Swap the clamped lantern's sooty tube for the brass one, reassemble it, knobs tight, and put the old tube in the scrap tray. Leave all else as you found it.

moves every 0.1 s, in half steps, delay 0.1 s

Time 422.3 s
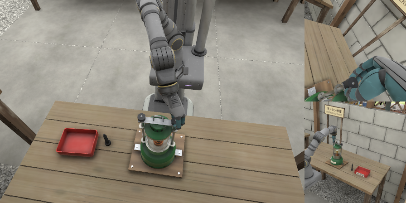C553 R517648333500600502514502401019t511522604i518554605m503555605e504595436

R496498499496636501500
R496498499496636503500e535516450
R496498499498636502500
R496498499498630502500
R498498498498618502500
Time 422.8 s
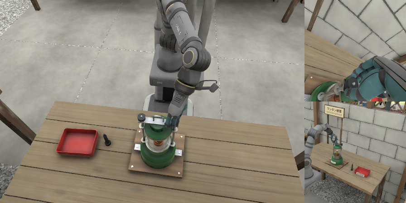C553 R517648333501600501425501434019t511523604i518554605m503555605e513598426

R498498500499592504500
R498500500500564502500t503517495i500489497m500495498
R498500502500538502500t501505499i500497499m500498499
R498498500500512500500t500499500i500501500m500501500
R500498500500480500500t500499500i499501500m500501500
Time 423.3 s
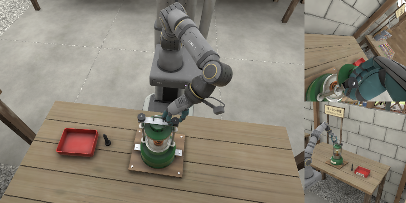C553 R516648333500600500401500483021t511522604i518555605m503555605e517605415

R498500500500446500500t500498500i499502500m500502500
R500500500502412500500t501498500i500502500m500502500
R500500502502386500500t501495500i500505500m500505500e470450592
R500500502500370500500m500504500
R501498504500364500500t501498500
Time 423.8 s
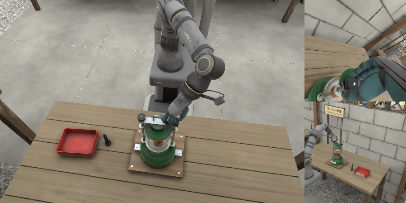C553 R516648333500600501423501436029t512517605i518559606m503560605e513596429

R500500502500364500500
R500500500500364498500e445500533
R498498498498364498500t500501500
R496496499497364496500
R496492499495364497500e367576454
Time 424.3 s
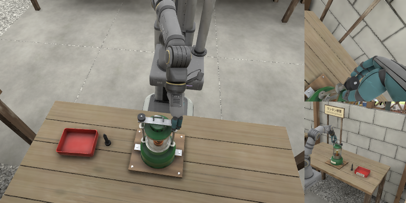C553 R517649334499600502511502401032t512517605i517561606m503561605e500597435

R496492499497362496500
R496496499497362496500
R496500499499364496500t500504500i500496500m500497500
R498502500502372498500t500505500i500494500m500496500
R498502500502384500500t500505500i500494500m500496500
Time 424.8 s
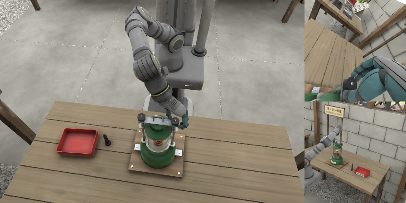C553 R516647333500600500590500456029t513518605i517559606m503560605e485618416

R498504500500408500500t500499500i500494500m500496500
R500504502500436500500t500498500i500499500m500496501
R501502504502464500500t500501500i500497499m500501500
Rt501512497i500491497m500499499
Rt502521494i500485495m500496497
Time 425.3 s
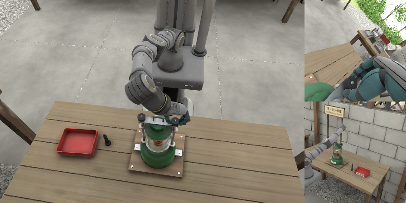C553 R516648333500600500600500509024t513520605i517557606m503556605e500628401

Rt502522493i500484495m500494498
Rt501513497i499489497m500498499
R500498500t502515496i499488496m501497499
Rt502516495
R498498500498506500500t502518495i499487496m501496499
R498498498498526500500t502520494i498486496
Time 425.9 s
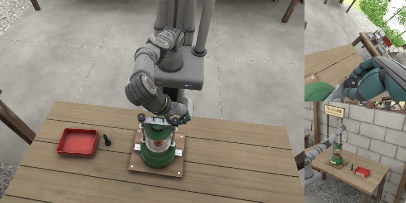C553 R516648333500600500600500509020t513522604i519555605m504555604e499628401

R500498500500552500500i498486495
R500498500500586500500t502521493i498484494m500495498e410440597
R502498500500614500500t503523491i499482493m500493497
R500498500498628500500t503526489i499480492
R500498500498626498500t503528489m500493497
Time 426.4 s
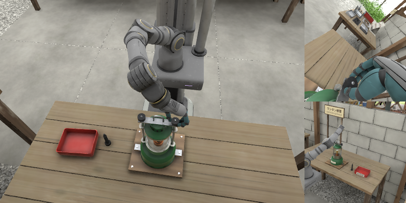C553 R516648333499600500587501450019t513523604i519554605m504555604e485614420

R500500500498602498500
R500500500500574498500t504525490i497482493
R500498498500544498500t505519493i497487495m500496498
R498498498t506519494
Rt507520494
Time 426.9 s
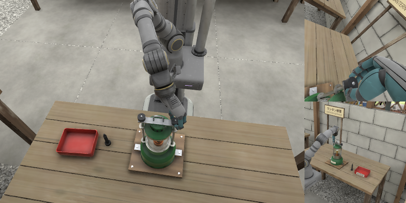C553 R517648333500600500550500413020t511522604i519554605m503555604e490603432

Rt506522493i498485495m501495499
Rt506524491i498483494m501494498
Rt506527490i498481493m501493498
R500498498500510500500t505528489i498480492
R500498498500534500500i499480492
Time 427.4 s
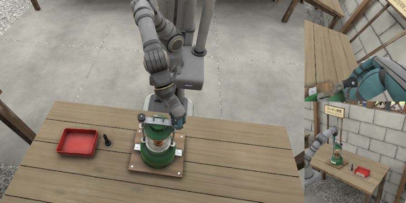C553 R516648333500600500548500412019t513523604i517555605m503555604e491602432

R500498498500560500500
R500500498500580500500
R500498498500586500500
R500498498498576500500
R498498498498556500500
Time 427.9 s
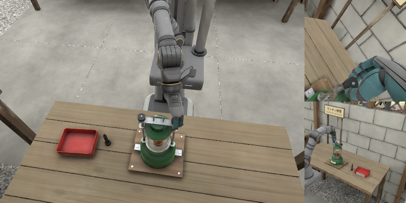C553 R517648333500600500499500400019t510523604i520553605m504555605e506594437

R498498498498532500500t509528488m500492497
hold
hold
Rt511528488
hold
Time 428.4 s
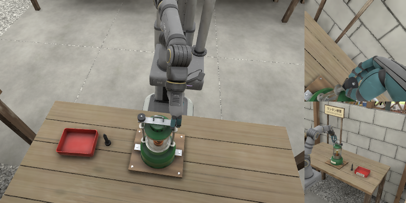C553 R517648333500600499485500401018t509523604i520553605m503555605e509594437

R498498498500504500500
R498498498502526500500
R498498498502550500500
R498498498500564502500t511528488i497481492
R498498498500564502500
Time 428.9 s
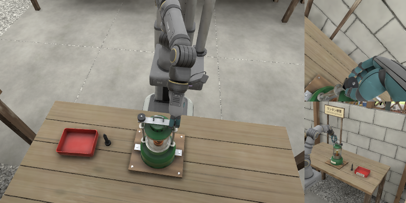C553 R517648333500600500465500407018t510523604i520553605m503554604e512594436

R498498498498546500500
hold
R498498498500510500500t512528488i495481492
hold
hold
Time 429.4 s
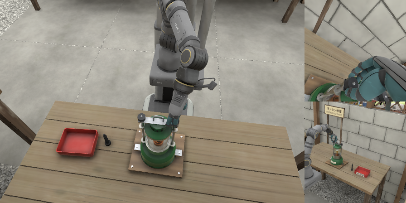C553 R516648333500600500447500415019t511522604i517554605m503554604e513594434

Rt513529487i500481492
R500498500500516500500
R500498500500550500500
R502500498500566500500
R502500498500552500500e500518462
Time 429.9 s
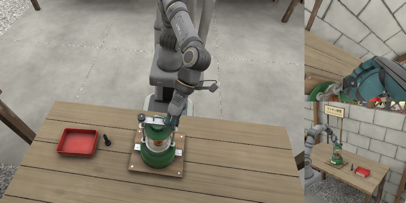C553 R516648333500600500431500428019t512522604i518554605m503553604e514596430

hold
hold
hold
hold
R500500498500536498500
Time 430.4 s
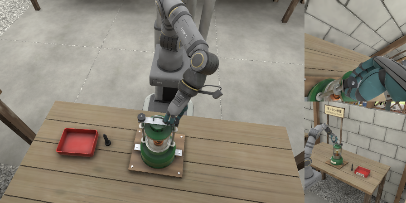C553 R516648333499600500423500436019t511523604i519554605m503554604e513597428

R500500498500566498500
R500500498500564500500
hold
Rt517529487i498480492
hold
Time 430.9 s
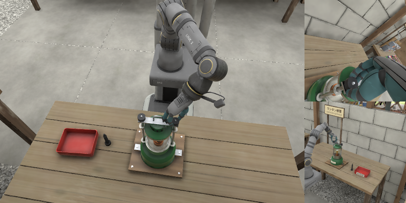C553 R516648333500600500408499462018t508523604i519553605m503554604e515601421

hold
Rt515523492i498485494m500494498
Rt505508498i499495498m500498499
Rt500499500i500501500m500501500
Rt500499500i500501500m500501500
Rt501498500i500502500m500502500
Rt502498500i500502500m500502500
Rt503495500i500506500m500506500
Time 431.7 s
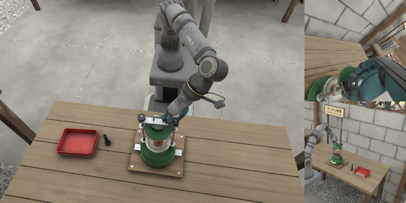C553 R516648333500600500407500463024t507520604i519556605m503557605e515601420

Rt504492500i499509500m500509500
Rt504494501i499507500m500506501
Rt503497501
R498496500
R498476500t501501500
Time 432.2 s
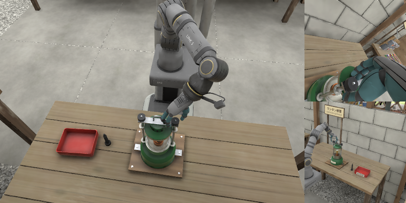C553 R516648333500600500407500463039t512513605i518564605m503564605e515601420

R498456498t501505500i500497500m500497500
R494442499500498500500t501506500i500495500m500494500
R486444498500494500500i500495500
R467452497500484500500t501504499m500498499
R445466497500474500500t501513497i499492498m500496498
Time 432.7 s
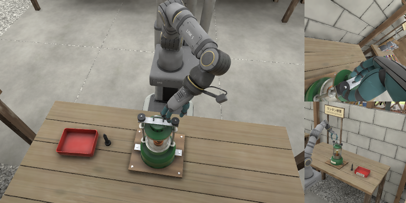C553 R515639333500600500408500461028t513519605i518560605m503559606e516601421

R423480498500464500500t500503499i500497499m500498499
R407492499500456500500t501511497i500492498m500495499
R401502502500452500500t499494501i500503501m500502501
R397510504500452500500i500504501m500502501
R398518508500452500500e465488544
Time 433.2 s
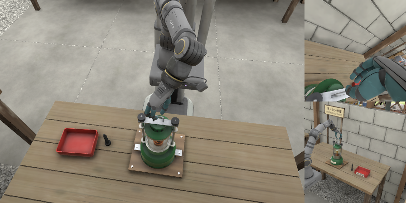C553 R498636332500600500423500436018t513525603i518555604m503557604e510596430

R397524512498452500500t500497501
R397532516498450500500
R398538518500450500500
R398546522500450500500
R397556525500450500500
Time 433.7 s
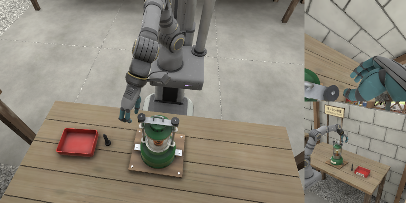C553 R477642335500600500450500413026t513520604i518558605m503558605e501596437

R398566530500450500500e421528523
R400576532500452500500
R404588535500454500500
R412600534498456500500
R424612532500460500500
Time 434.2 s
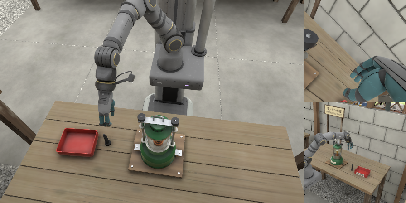C553 R456658342500600500483500401025t513520604i518559605m503558605e483604441

R436620528500466500500
R451626524500474500500
R466624518500482500500
R482604511
R491578506500494502500
